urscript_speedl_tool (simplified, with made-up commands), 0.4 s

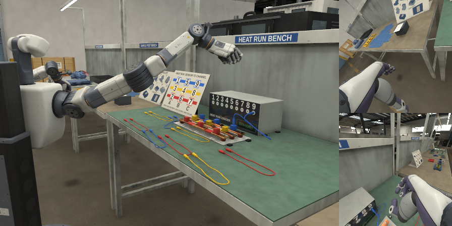R 289 64 1214, 49 78 39, 76 -16 -63, 6, tips 18 31 106, 18 62 108, 6 43 75, -10 40 66, -21 39 60. L -679 308 1723, 0 100 0, -16 0 -99, 96, tips 15 12 123, 21 -106 124, 4 -106 125, -13 -107 122, -28 -104 102. Base. Camera 1252, 0 23 97, 100 0 0

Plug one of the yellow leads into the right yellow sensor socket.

right: speedl(in_tool([-0.184, 0.017, -0.128, 0.39, -0.24, -0.34]), a=5)
right: rq_move(236)
right: set_thumb([0.000, 0.000, 0.000])
right: set_index([0.000, 0.000, 0.000])
right: set_middle([0.000, 0.000, 0.000])
right: set_ring([0.000, 0.000, 0.000])
right: set_little([0.000, 0.000, 0.000])
left: speedl(in_tool([0.000, 0.000, 0.000, 0.00, 0.00, 0.00]), a=5)
left: rq_move(0)
left: set_thumb([0.000, 0.000, 0.000])
left: set_index([0.000, 0.000, 0.000])
left: set_middle([0.000, 0.000, 0.000])
left: set_ring([0.000, 0.000, 0.000])
left: set_little([0.000, 0.000, 0.000])
set_base([0.000, 0.000, 0.000])
